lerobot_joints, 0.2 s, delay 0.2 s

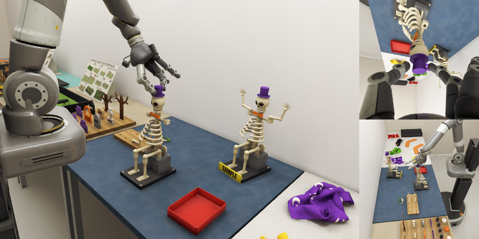R joints 10 12 46 119 -65 76 12, 493 113 370, 26 -44 -86, 89 46 4, 44, tips 0 -35 176, 30 123 159, 0 33 178, -30 125 157. Torso joints 834. Base. Camera -13 -755 636, 54 76 -37, 82 -56 5
{"j1.pos": 9.8, "j2.pos": 11.6, "j3.pos": 46.5, "j4.pos": 119.3, "j5.pos": -65.1, "j6.pos": 75.7, "j7.pos": 12.4, "grip.pos": 29, "thumb_x.pos": 0.0, "thumb_y.pos": -35.0, "thumb_z.pos": 175.7, "index_x.pos": 30.3, "index_y.pos": 123.0, "index_z.pos": 158.6, "middle_x.pos": 0.0, "middle_y.pos": 32.7, "middle_z.pos": 178.0, "ring_x.pos": -30.3, "ring_y.pos": 124.6, "ring_z.pos": 157.2, "t1.pos": 834.1, "forward.pos": 0.0, "left.pos": 0.0, "turn_left.pos": 0.0}

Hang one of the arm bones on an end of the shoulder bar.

{"j1.pos": 10.7, "j2.pos": 8.0, "j3.pos": 46.5, "j4.pos": 117.1, "j5.pos": -62.2, "j6.pos": 78.6, "j7.pos": 6.3, "grip.pos": 29, "thumb_x.pos": 0.0, "thumb_y.pos": -34.7, "thumb_z.pos": 175.6, "index_x.pos": 30.3, "index_y.pos": 125.7, "index_z.pos": 156.3, "middle_x.pos": 0.0, "middle_y.pos": 32.5, "middle_z.pos": 177.9, "ring_x.pos": -30.3, "ring_y.pos": 123.5, "ring_z.pos": 157.6, "t1.pos": 834.1, "forward.pos": 0.0, "left.pos": 0.0, "turn_left.pos": 0.0}
